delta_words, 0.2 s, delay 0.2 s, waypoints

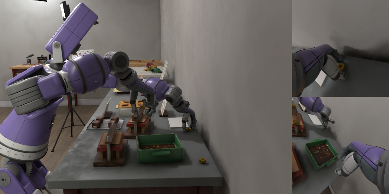R -18 272 1028, 0 100 0, 85 0 52, 35, tips 15 22 124, 24 72 125, 6 72 125, -10 40 66. L 209 475 1463, 0 100 0, -70 0 -72, 46, tips 15 -16 124, 24 -77 125, 6 -77 125, -10 -40 66. Base. Camera 490, -1 20 98, 100 3 0

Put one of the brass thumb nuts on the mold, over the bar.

R right 1 down 1 away 1 close 1t500500500i500499500m500500500r500500499 L up 1 tipaway 0 close 11t500494500i500505500m500505500r500499499 B500500500
